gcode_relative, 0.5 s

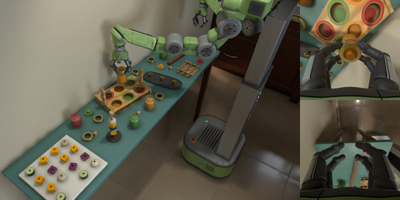R 469 -363 140, 0 -1 -100, -100 1 0, 26, tips 18 -21 147, 18 21 146, -18 21 146, -18 -21 146. L 569 482 167, 0 -1 -100, 84 54 -1, 34, tips 20 25 144, 18 -25 144, -18 -28 145, -18 30 145. Base. Camera -260 1405 1131, 39 -59 -70, -82 -57 3

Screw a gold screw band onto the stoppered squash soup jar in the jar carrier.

T1 G91 G1 X0.0 Y0.4 Z0.2 A0.0 B0.0 C0.0 S26.5
T2 G91 G1 X-1.4 Y31.1 Z-19.2 A0.4 B-0.2 C5.0 S19.3
